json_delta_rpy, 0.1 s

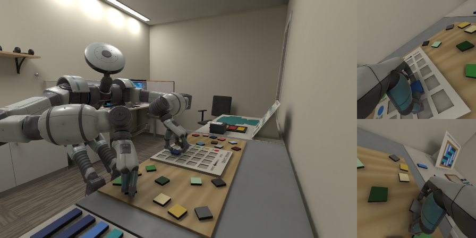R 806 -363 13, 0 0 -100, 78 -63 -1, 26, tips 24 26 133, 25 91 135, 8 54 93. L 770 -34 36, 0 0 -100, -99 -13 0, 19, tips 25 -30 134, 26 -84 135, 9 -55 79. Base. Camera 1230 -721 368, -54 82 -19, 83 55 3

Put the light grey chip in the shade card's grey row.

{"left": {"position": {"x": -0.4, "y": 0.3, "z": -3.1}, "rotation": {"roll": 0.0, "pitch": 0.0, "yaw": -0.3}, "grip": 0.03}}
